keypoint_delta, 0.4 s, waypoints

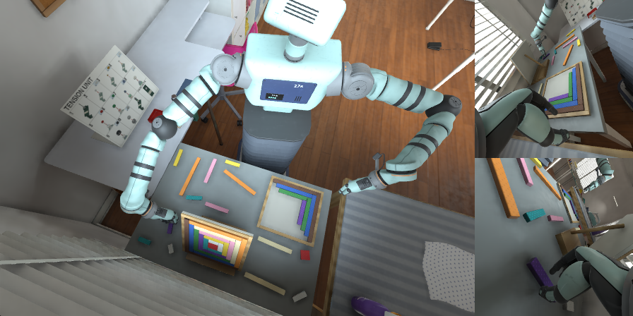R -280 919 118, -3 95 -30, 100 0 -9, 15, tips 12 20 104, 13 58 106, 6 37 62. L 423 808 221, 0 100 -1, 95 0 31, 19, tips 12 -17 105, 13 -61 106, 5 -37 62. Base. Camera 940, 0 91 41, 100 0 0

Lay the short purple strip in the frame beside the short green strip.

R500508501512499499490499501t500506500i500490500m500500500 L500500500504500501496500499t500500500i500500500m500500500 B500500500
